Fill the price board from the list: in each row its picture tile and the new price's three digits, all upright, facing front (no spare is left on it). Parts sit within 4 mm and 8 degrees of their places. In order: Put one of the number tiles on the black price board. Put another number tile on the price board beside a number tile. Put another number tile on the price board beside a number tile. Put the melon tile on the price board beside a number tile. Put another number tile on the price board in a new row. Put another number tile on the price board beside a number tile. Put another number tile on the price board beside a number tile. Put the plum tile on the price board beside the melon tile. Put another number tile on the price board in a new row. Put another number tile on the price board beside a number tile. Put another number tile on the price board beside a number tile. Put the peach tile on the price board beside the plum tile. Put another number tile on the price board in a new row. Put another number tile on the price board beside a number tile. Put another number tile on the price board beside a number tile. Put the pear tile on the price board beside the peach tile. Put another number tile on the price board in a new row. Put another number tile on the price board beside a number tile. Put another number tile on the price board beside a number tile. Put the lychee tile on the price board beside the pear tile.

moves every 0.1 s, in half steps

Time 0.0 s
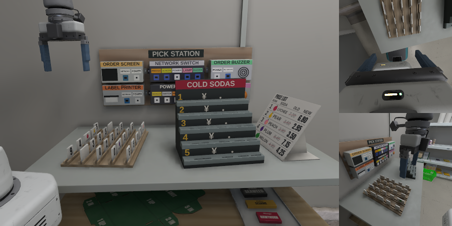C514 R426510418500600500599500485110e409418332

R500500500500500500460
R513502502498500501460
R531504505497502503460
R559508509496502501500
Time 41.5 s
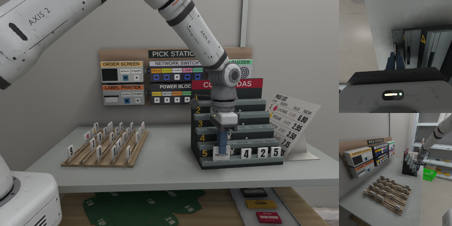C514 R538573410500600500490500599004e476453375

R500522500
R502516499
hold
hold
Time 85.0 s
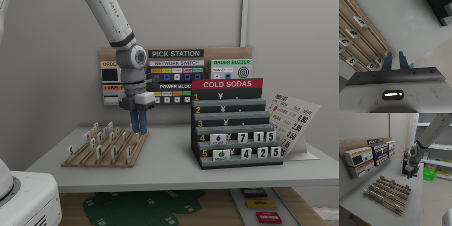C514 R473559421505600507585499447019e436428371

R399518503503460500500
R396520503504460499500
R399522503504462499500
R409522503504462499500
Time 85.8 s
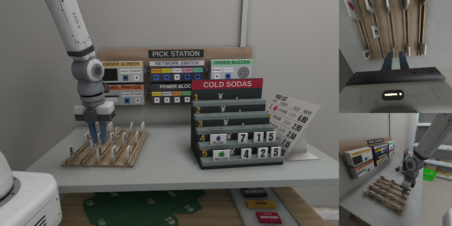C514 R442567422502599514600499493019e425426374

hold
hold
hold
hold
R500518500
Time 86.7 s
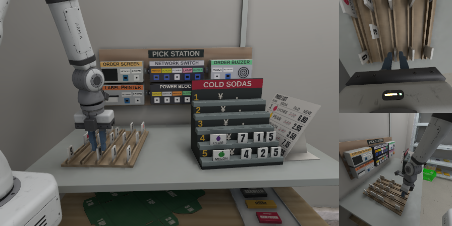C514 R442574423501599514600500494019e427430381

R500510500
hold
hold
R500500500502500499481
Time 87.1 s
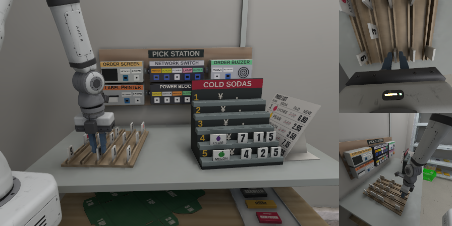C514 R442575423501599514600500494019e428431382

hold
R499500498500500500500
hold
R500500500
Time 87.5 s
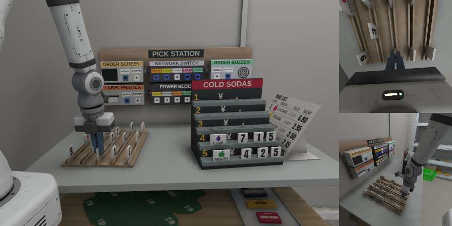C514 R442575422501599514600500494004e428431382

hold
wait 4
R500502500
hold
hold
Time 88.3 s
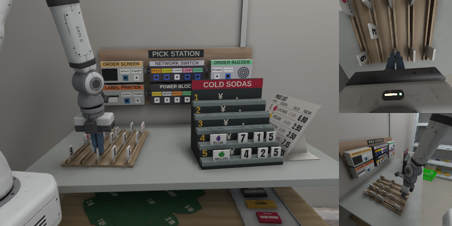C514 R442575423501599514600500494004e428431382

R502482499
R502460499500502500500
R513436499500508500500
R530426498500514500500
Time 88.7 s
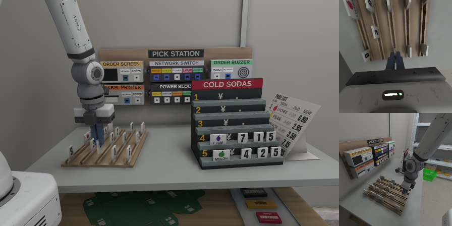C514 R443566423502599514600500491004e425427376

R557426498500522500500
R580432497500526500500
R599444498500530500500
R608456498499530498500
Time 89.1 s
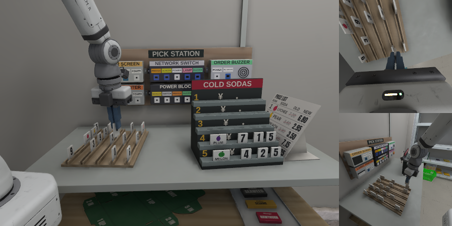C514 R460553422504599514596500472004e426423364

R611466499499530498500
R611472499499530498500
R611476499500532500500
R612480500500532500500
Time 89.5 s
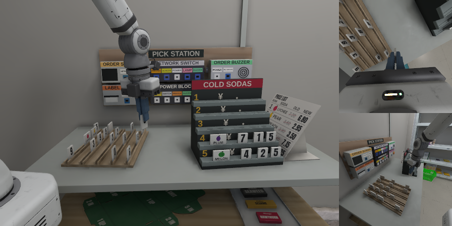C514 R482548421506599512588500452004e433424364

R613484502500530500500
R615488500499530498500
R615490500500530497500
R613492502500530497500
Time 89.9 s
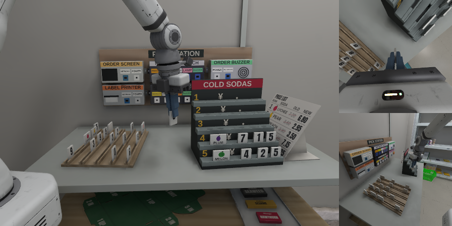C514 R505545421509599511576500435004e443429367

R615492503500530500500
R614494506500530500500
R614498506500530500500
R612500506500530497500
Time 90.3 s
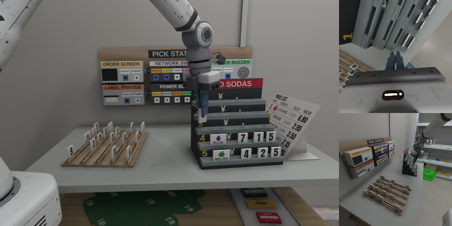C514 R529545422511599508560500420004e456436371

R614500506500530497500
R614500509500530497500
R614504512500530500500
R613506513500530500500
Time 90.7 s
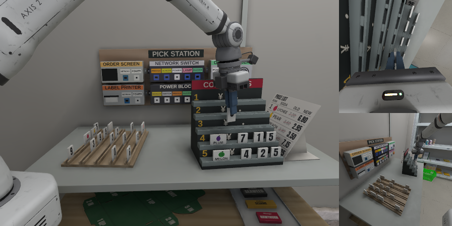C514 R552545424512599505542500409004e470448375

R611510517500530500500
R609510521500530497500
R602514525500532497500
R589514528502530499500
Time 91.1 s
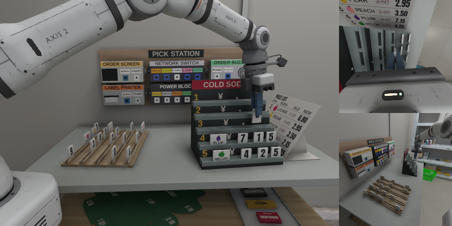C514 R573548428513599502521499402004e484468381

R565512525502524499500
R541508520500518497500
R519502513500510497500
hold
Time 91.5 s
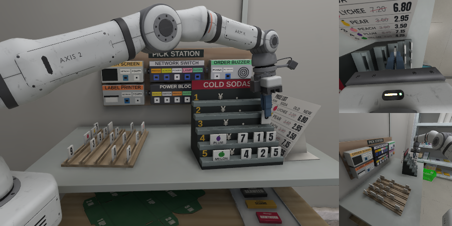C514 R581549431514599501510499401004e491485385

hold
hold
R502506499
R504514499
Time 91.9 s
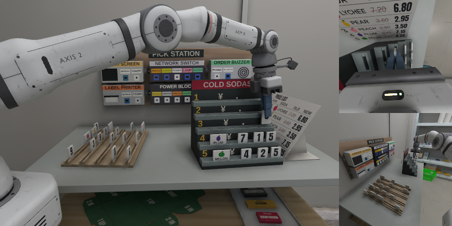C514 R581550431514599501510499401004e492486385

R504520499
R503522500
R500522500
R500520500
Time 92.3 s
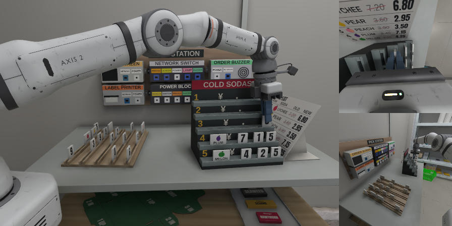C514 R581555431514599501510499401004e492488385

R500512500
hold
hold
R500500500500500500515
hold
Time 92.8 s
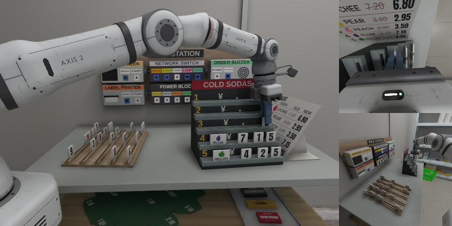C514 R581555431514599501510500401005e492488385

hold
hold
hold
hold
R499488498
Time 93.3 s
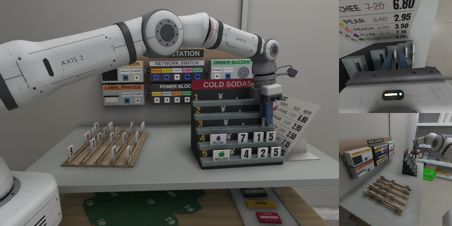C514 R581556431514599501510500401019e492488385

R499468498
R492450494500498500500
R480444483500492503500
R456448477500484503500
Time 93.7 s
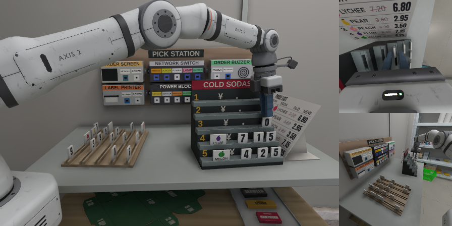C514 R580548430514599501513499401019e491481384

R426458477500478503500
R400470484498476501500
R389482491498474501500
R385494497498474504500
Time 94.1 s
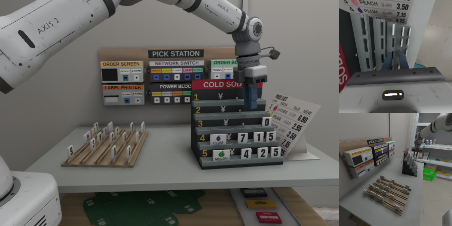C514 R562541427513599503529499404019e478457379

R385500500498474504500
R386504504498474504500
R386506507498474504500
R386510510498474504500
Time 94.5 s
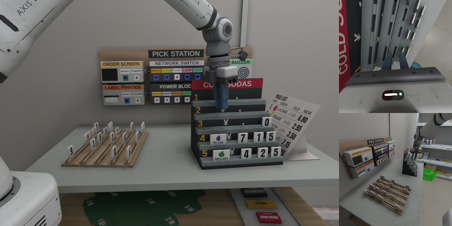C514 R539542428510599504546499411019e464444376

R387512511498474504500
R387512514498474504500
R387514517498474504500
R388516518498474501500
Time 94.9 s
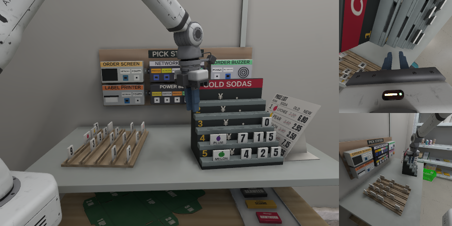C514 R516544431507600505561499421019e453436376

R390518520498474501500
R391518524497472503500
R392520526498472504500
R393522530498474504500
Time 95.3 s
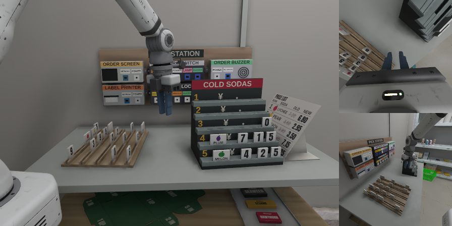C514 R493548436505600505575499434019e443432377

R393524530497474503500
R394524534498474501500
R394524537498474501500
R398524542500474503500
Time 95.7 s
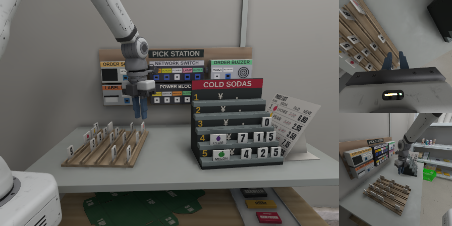C514 R472553442504600504586499449019e435431381

R399526546497474503500
R403528550497474503500
R406530553497474503500
R411530559498474501500
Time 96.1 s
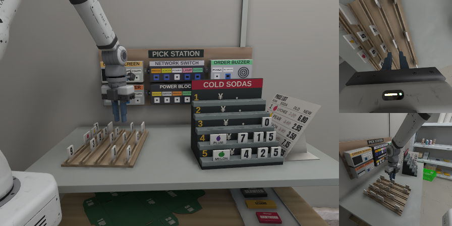C514 R452558453502600502594499466019e428434389

R414532565498474501500
R423530570498474501500
R436530570498474501500
R453524562498476501500
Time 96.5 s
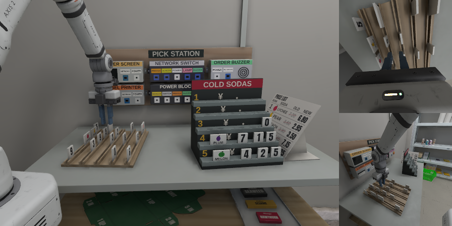C514 R437565466501600501599499484019e422441400

R469518546498480501500
R484510527498488501500
R494504511501494502500
hold
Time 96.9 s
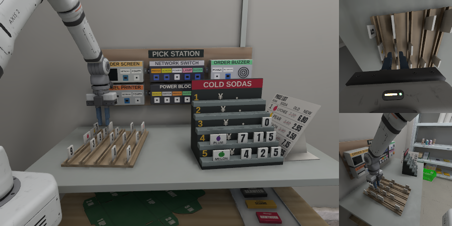C514 R432568473501600500600499494019e420446406

hold
hold
R503518500
R506536500
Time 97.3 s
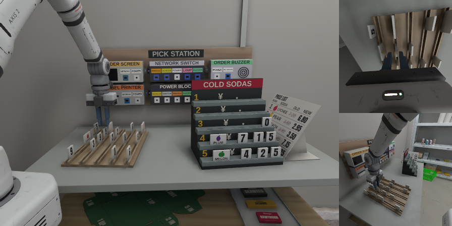C514 R432568473500600501600500494019e421446406

R506542500
R503530500
R499518498
R500510500
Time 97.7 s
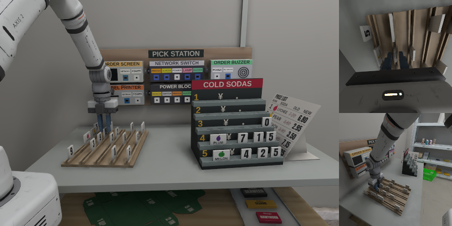C514 R433575473500600500600500494019e421450409

R500504500
hold
R500498500500500500481
hold
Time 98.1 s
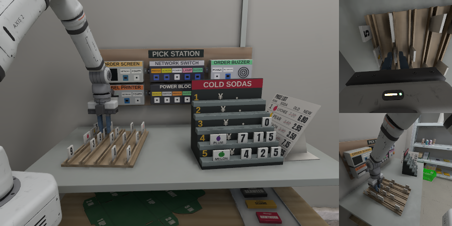C514 R433576473500600500600500494019e421450409

R500500500
hold
hold
hold
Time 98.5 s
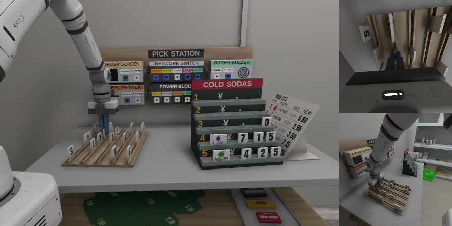C514 R433576473500600500600500494004e421450409

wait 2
R500480500
R502460496
R508436482500506500500
R518426466500514500500
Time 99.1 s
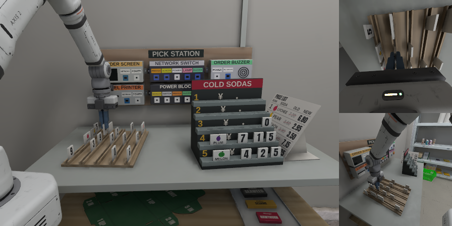C514 R434569472500600500600500493004e421446405

R537418454500520500500
R553422445498526501500
R570430444498528501500
R580438446499528498500
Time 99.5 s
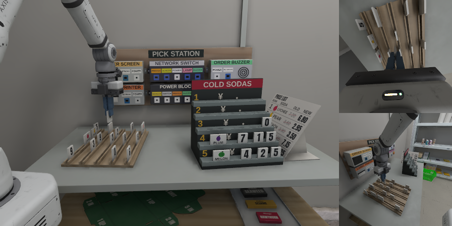C514 R443553462500600501597500476004e424436392

R587448447499528498500
R592456451499528498500
R599464453500528500500
R604468454500528500500
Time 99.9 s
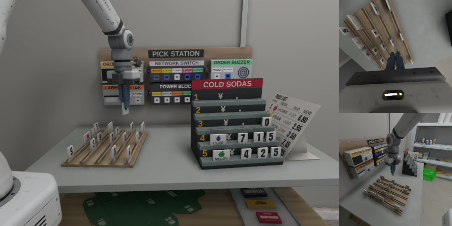C514 R462544451500600500590500457004e430431382

R604474454499528498500
R605478459499528498500
R606482460499528498500
R607486462500528500500
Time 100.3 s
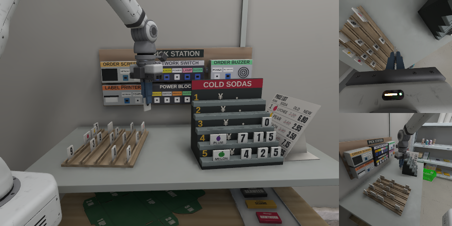C514 R483539443500600500580500440004e438431378

R609490463500528500500
R608492466500528500500
R610494467499528498500
R611496469499528498500
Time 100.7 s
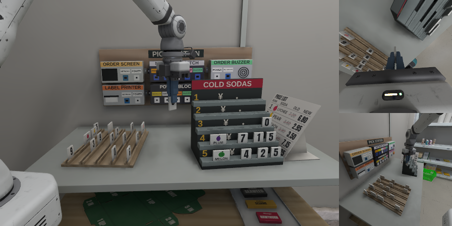C514 R505537435500600500567500426004e448434377

R612500470499528498500
R612504473500528500500
R612506476502528499500
R612508479500528497500
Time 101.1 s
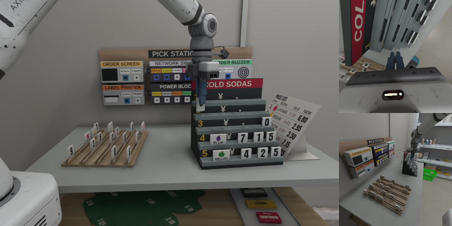C514 R528538429500600500551500414004e461442377

R613512480499528498500
R613518486500528500500
R612524492502528499500
R609528497500528497500
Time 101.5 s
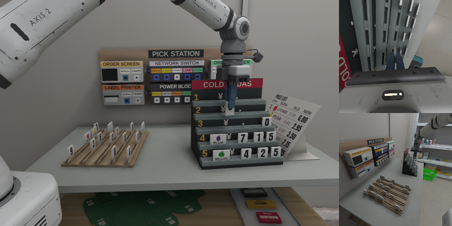C514 R551541426500600500533500405004e475455379

R600532508499528498500
R585536518500528500500
R560532522502524499500
R536524519502518499500
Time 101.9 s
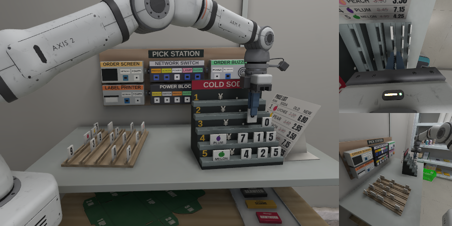C514 R568548429499600499514499401004e488476383

R515510511
R504504505
hold
hold
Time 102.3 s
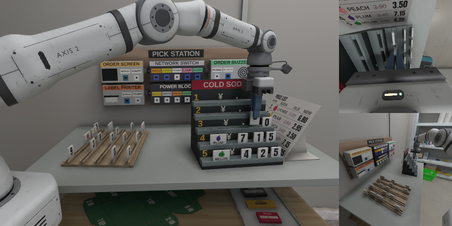C514 R570550430500600500510500401004e490481384

hold
R500506500
R500512500
R500520500
